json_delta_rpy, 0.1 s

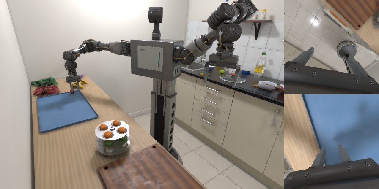R 378 -598 97, 3 9 -100, 91 -42 -1, 42. L 387 527 390, 0 0 -100, 0 -100 0, 110. Base. Camera 1187 655 643, -76 -52 -39, -57 82 0

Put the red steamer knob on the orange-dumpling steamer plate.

{"right": {"position": {"x": -9.0, "y": -22.2, "z": -4.4}, "rotation": {"roll": -0.7, "pitch": 0.0, "yaw": -0.1}}}
